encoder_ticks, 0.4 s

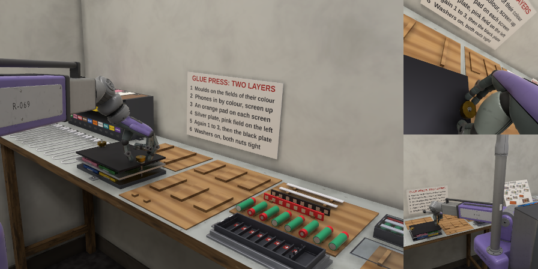R joints -33 85 119 -34 -69 69, 656 284 875, -1 -1 -100, 88 -47 -1, 38, tips 15 21 122, 24 73 123, 6 74 123, -9 31 79, -18 32 70. Torso joints 633. Base. Camera 0 -559 1237, 71 65 -27, 68 -74 2
1676,3011,119,1660,1264,2828,38,15,21,122,24,73,123,6,74,123,-9,31,79,-18,32,70,633,0,0,2048

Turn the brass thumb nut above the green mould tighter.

1755,3006,78,1937,1499,2229,38,15,21,122,24,74,123,6,74,123,-9,31,78,-18,32,71,633,0,0,2048
